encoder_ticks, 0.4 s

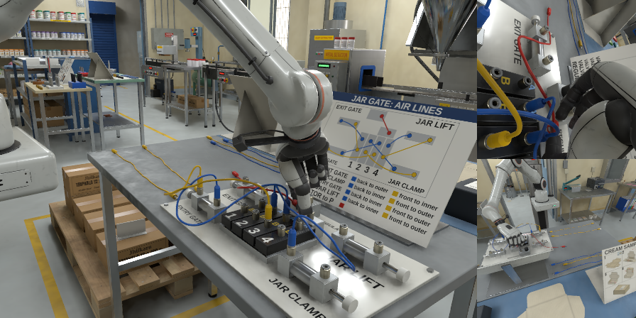R joints 48 49 86 37 60 -157, 588 -381 56, 20 -16 -97, 64 77 0, 11, tips 24 44 155, 25 92 157, 9 62 105, -14 58 94, -31 55 85. Torso joints 582. Base. Camera -2 -849 390, 63 72 -29, 76 -65 2
2596,2602,3029,2471,2732,265,11,24,44,155,25,92,157,9,62,105,-14,58,94,-31,55,85,582,0,0,2048

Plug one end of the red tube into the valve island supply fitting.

2596,2602,3028,2471,2732,265,5,24,48,155,25,86,157,8,62,105,-14,58,93,-30,55,85,582,0,0,2048
